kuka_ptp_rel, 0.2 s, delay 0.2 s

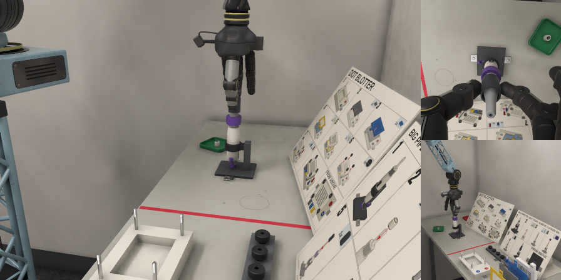R joints 59 29 2 118 -1 34 -72, 364 -479 1019, 0 1 -100, 96 27 0, 25, tips 0 -25 175, 30 95 176, 0 22 178, -30 107 171. Torso joints 602. Base. Camera -500 -879 1250, 83 45 -34, 48 -88 0

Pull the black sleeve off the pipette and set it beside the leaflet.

GRIP(10.0)
SET_thumb({thumb_x 0.0, thumb_y -2.0, thumb_z 0.5})
SET_middle({middle_x 0.0, middle_y 2.4, middle_z 1.4})
